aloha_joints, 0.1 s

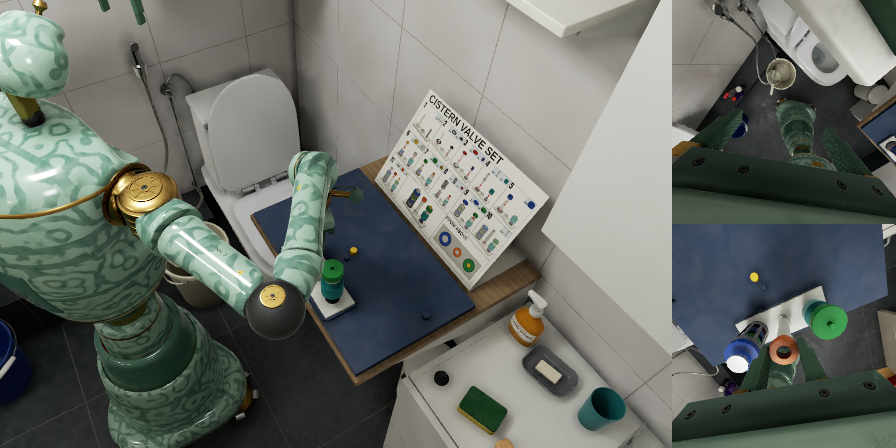R joints 95 106 -89 132 -125 112 29, 256 -452 181, 0 0 -100, -65 -76 0, 37. L joints 135 38 -112 84 162 -122 83, 478 246 392, 0 0 -100, 0 -100 0, 110. Torso joints 420. Base. Camera -319 -826 1115, 53 30 -79, 50 -87 1
[2.350, 0.669, -1.958, 1.461, 2.832, -2.124, 1.454, 1.00, 1.650, 1.858, -1.546, 2.304, -2.190, 1.956, 0.510, 0.34, 0.420, 0.000, 0.000, 0.000]

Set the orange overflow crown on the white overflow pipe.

[2.350, 0.669, -1.958, 1.461, 2.832, -2.124, 1.454, 1.00, 1.648, 1.860, -1.542, 2.300, -2.190, 1.958, 0.502, 0.29, 0.420, 0.000, 0.000, 0.000]
